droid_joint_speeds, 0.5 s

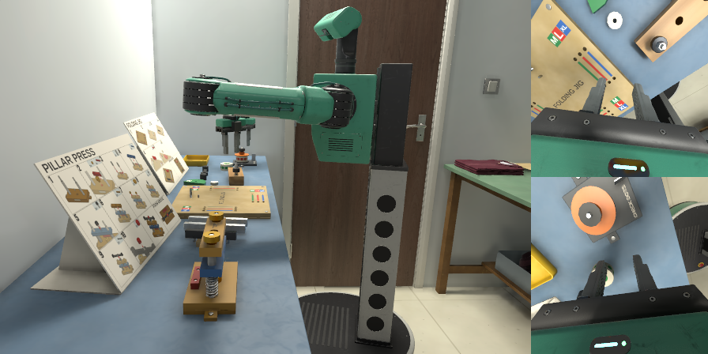R joints 85 64 -87 112 -92 90 141, 526 -338 119, -1 0 -100, -100 4 1, 40. L joints 95 29 -92 117 94 -88 52, 462 55 156, -1 0 -100, -59 -80 0, 41. Torso joints 625. Base. Camera 6 1505 431, 21 -95 -24, -98 -22 2

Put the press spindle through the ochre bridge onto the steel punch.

[0.00, 0.00, 0.00, 0.00, 0.00, 0.00, 0.00, 0.63, -0.05, -0.40, 0.00, -0.31, -0.04, 0.00, 0.31, 0.63, 0.000, 0.000, 0.000, 0.000]
